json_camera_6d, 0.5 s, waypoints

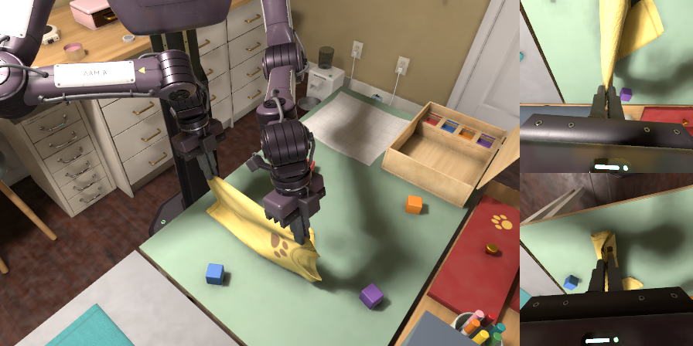R -118 0 889, 20 81 55, 73 -49 47, 4. L 80 121 712, 19 81 55, 73 -49 48, 4. Base. Camera 759, -1 -70 -72
{"right": {"position": [-0.118, 0.000, 0.889], "rotation": [-0.652, -0.310, 0.692, 0.732, -0.494, 0.469], "gripper": 0.004}, "left": {"position": [0.080, 0.121, 0.712], "rotation": [-0.658, -0.307, 0.687, 0.728, -0.492, 0.477], "gripper": 0.004}, "base": [0.000, 0.000, 0.000]}

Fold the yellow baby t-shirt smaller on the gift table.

{"right": {"position": [-0.117, 0.000, 0.889], "rotation": [-0.653, -0.310, 0.691, 0.732, -0.494, 0.469], "gripper": 0.006}, "left": {"position": [0.078, 0.121, 0.712], "rotation": [-0.658, -0.308, 0.687, 0.728, -0.492, 0.477], "gripper": 0.000}, "base": [0.000, 0.000, 0.000]}
